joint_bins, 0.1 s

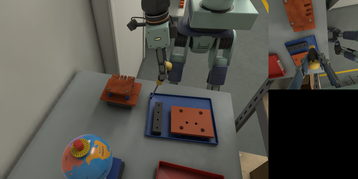R joints 27 31 -8 103 17 53 45, 438 -219 173, 1 18 -98, -100 1 -1, 32. Torso joints 396. Base. Camera 902 -241 589, -65 -12 -75, -14 99 -3

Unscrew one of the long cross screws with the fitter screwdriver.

125 128 125 128 122 124 131 51 128 128 128 128
